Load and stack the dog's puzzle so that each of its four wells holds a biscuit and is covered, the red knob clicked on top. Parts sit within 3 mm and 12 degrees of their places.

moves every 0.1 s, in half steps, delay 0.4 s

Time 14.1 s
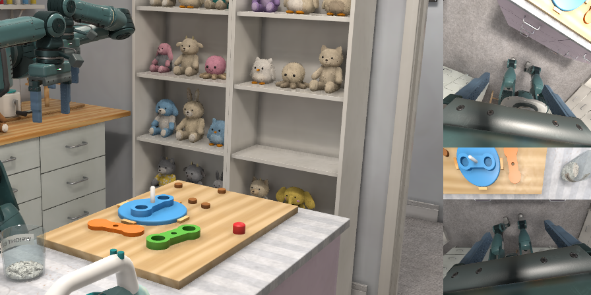C514 R402580627501600500470500405110e356536568 L391572698499600500469499405110e421532767

hold
B503502504
B509507515
B519514530
B528521545
B536527557
B541532566
B544535572
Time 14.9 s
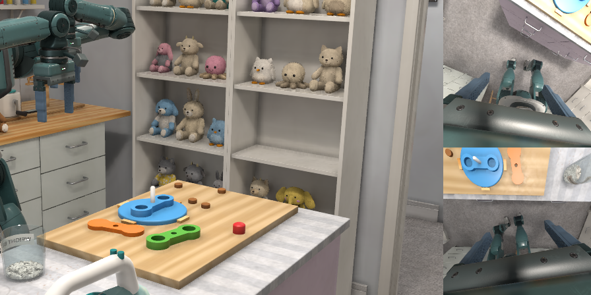C514 R406580630501600500473501404110e360536570 L393572700499600500472500404110e421532769

B545536575
B544536574
B542534570
B537529561
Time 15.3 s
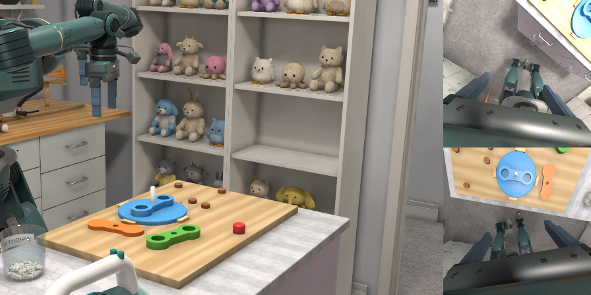C514 R434580653501600500490500401110e394536583 L409572720499600500489500401110e424532790

B531524551
B523517538
B514510523
hold
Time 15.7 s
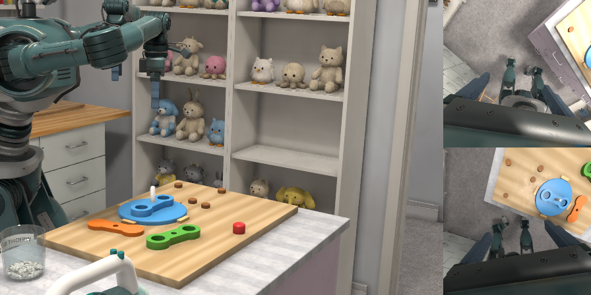C514 R461580687500600500511500401110e438536611 L423572748499600499510499401110e422532819

hold
hold
hold
hold
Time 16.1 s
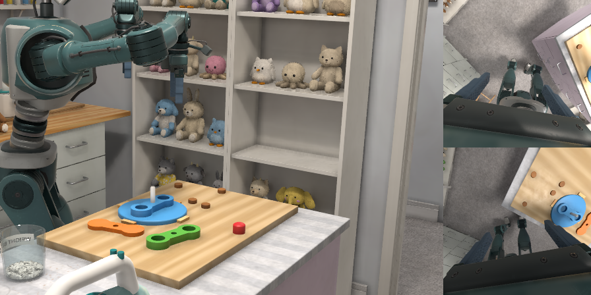C514 R471580705500600500521500402110e459536630 L427572762499600499520499402110e419532835

hold
hold
hold
hold
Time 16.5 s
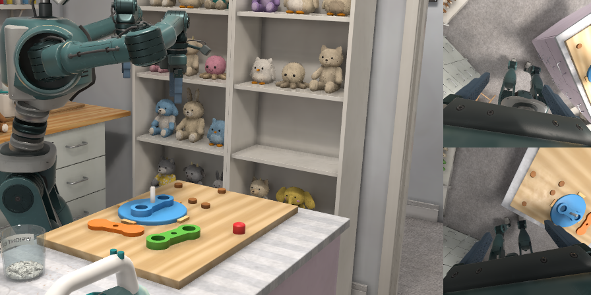C514 R470580704501600500520500402110e458536630 L426572761499600499519499402110e419532835

R500514498500502500460
R502532494500502500460
R505560488500506500460
R507580484500508500460
R507594480500508500460
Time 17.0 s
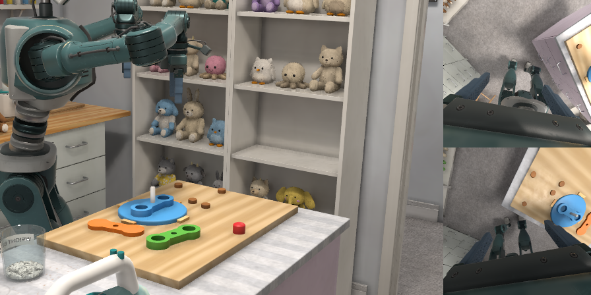C514 R471580704501600500520500402110e458536630 L427572761499600499519499402110e419532835

R509600478500508500460
R509602478500510500500
R509602476500510500500e493536486
R507600478500510500500
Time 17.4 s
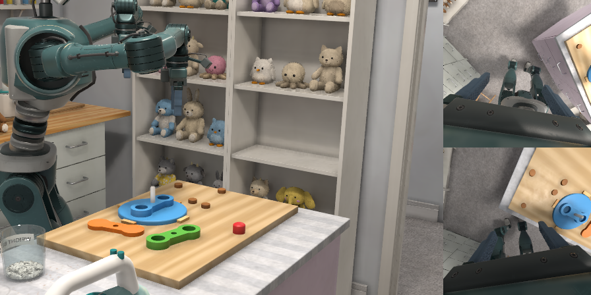C514 R471591702500600500516500401082e458541628 L427572761499600499519499402110e419532835

R507600482500508500500
R505592488500508500500
R502580492500506500500
R500558496500506500500
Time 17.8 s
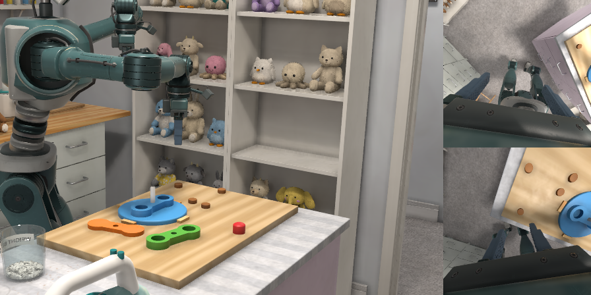C514 R473612698500600500510500400046e457551624 L427572761499600499519499402110e419532835

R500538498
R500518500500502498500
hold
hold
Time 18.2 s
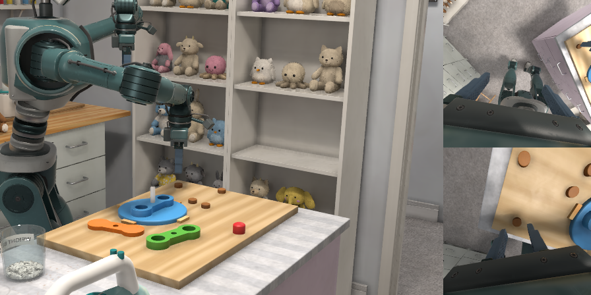C514 R474632695500600500504500400042e456559624 L427572761499600499519499402110e419532835

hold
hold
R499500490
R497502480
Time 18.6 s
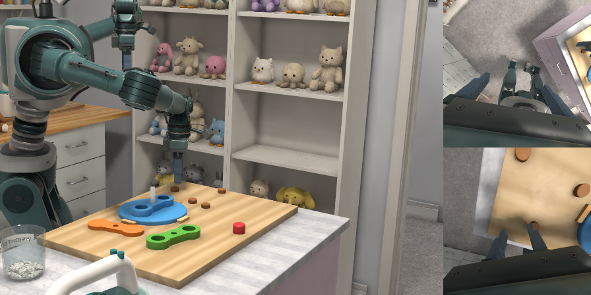C514 R474637695500600500502500400042e456561624 L427572761499600499519499402110e419532835

R495504476
R495506482
R497504490
R498502496
